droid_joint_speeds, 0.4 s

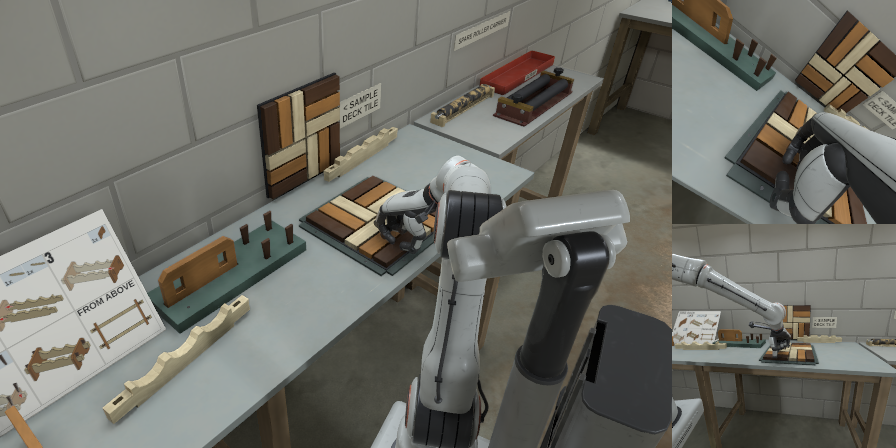R joints 72 8 110 27 57 -98, 338 -458 872, 0 1 -100, 97 -25 0, 5, tips 25 47 153, 25 85 154, 9 62 93, -14 58 83, -30 58 75. Torso joints 355. Base. Camera -48 575 1787, 38 -69 -61, -88 -48 -1

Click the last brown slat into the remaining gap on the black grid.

[0.05, -0.19, -0.23, -0.33, 0.42, 0.16, 0.87, -0.001, -0.036, 0.034, -0.006, 0.039, 0.034, 0.000, 0.002, 0.014, 0.000, -0.001, 0.008, 0.000, -0.001, 0.008, 0.002, 0.000, 0.000, 0.000]
